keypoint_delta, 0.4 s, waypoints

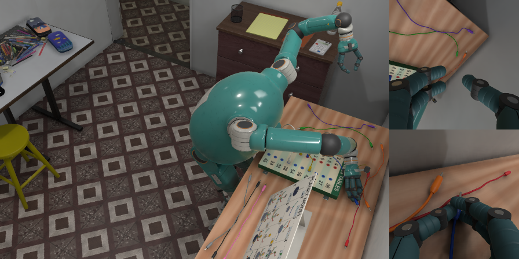R 716 1418 955, 9 54 -84, -80 -46 -38, 0, tips 0 -5 143, 12 3 144, -12 13 147. L 751 1114 1481, 30 86 -41, 95 -28 9, 21, tips 0 19 145, 12 -19 147, -12 -18 146. Base. Camera 2193, 0 72 69, 100 0 0

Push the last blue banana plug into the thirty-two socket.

R500471499499504502499504502t500516491i500488494m500478490 L500500499505499501496501501t500500500i500500500m500500500 B500500500
